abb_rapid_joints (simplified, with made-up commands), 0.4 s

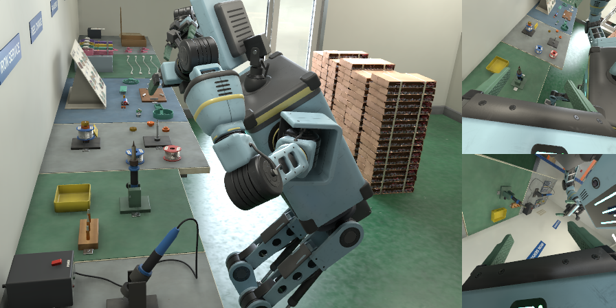R joints 88 78 4 113 -36 84 28, 335 -304 424, 23 89 -39, -61 44 66, 110. L joints 126 55 -40 112 -54 82 -4, 408 167 404, 15 -80 -58, -98 -21 4, 110. Torso joints 323. Base. Camera 567 1409 728, -23 -90 -37, -97 23 6
T_ROB_R: MoveAbsJ [87.9,77.6,3.7,113.4,-35.6,83.9,28.1], v10, fine, tool0;
T_ROB_R: g_MoveTo 110.0;
T_ROB_L: MoveAbsJ [126.1,55.1,-40.3,111.7,-53.9,82.3,-3.6], v10, fine, tool0;
T_ROB_L: g_MoveTo 110.0;
Set_torso [323.5];
Set_base [0.0,0.0,0.0];

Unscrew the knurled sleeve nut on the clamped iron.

T_ROB_R: MoveAbsJ [101.7,70.0,-15.2,114.1,-44.8,85.8,48.4], v200, fine, tool0;
T_ROB_L: MoveAbsJ [125.8,55.2,-40.3,111.8,-54.0,82.1,-3.7], v10, fine, tool0;
Set_torso [324.4];
Set_base [0.0,0.1,0.0];
